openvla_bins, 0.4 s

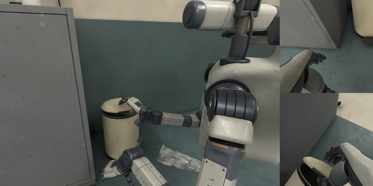R -97 89 898, -65 31 70, -40 -92 3, 47, tips 15 15 124, 21 77 125, 4 77 125, -12 78 122, -27 80 110. L -88 370 663, 11 89 45, 90 10 -42, 96, tips 15 12 123, 21 -106 124, 4 -106 125, -13 -107 122, -28 -104 102. Camera 817, 1 -93 -36

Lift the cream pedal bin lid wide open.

118 54 132 111 128 121 117 128 129 128 128 128 128 128 128 128 128 128 128 128 128 128 128 128 128 128 128 128 255 128 128 128 128 128 128 128 128 128 128 128 128 128 128 128
